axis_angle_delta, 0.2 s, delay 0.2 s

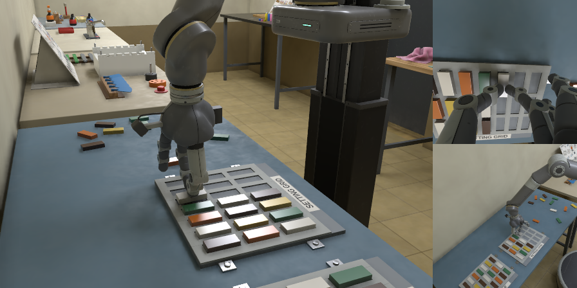R 597 293 47, -5 -8 -100, -12 -99 9, 1, tips 0 -14 176, 30 96 176, 0 10 179, -30 94 177. Base. Camera 900 965 419, -44 -82 -37, -88 47 0

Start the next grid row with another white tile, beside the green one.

position: 0.2 0.0 -0.5; rotation: 0.85 -0.47 -0.24 2.1; gripper: 0.0; thumb: 0.0 0.7 -0.3; index: 0.0 0.0 0.0; middle: 0.0 -1.2 -0.5; ring: 0.0 0.1 0.0
base: 0.0 0.0 0.0
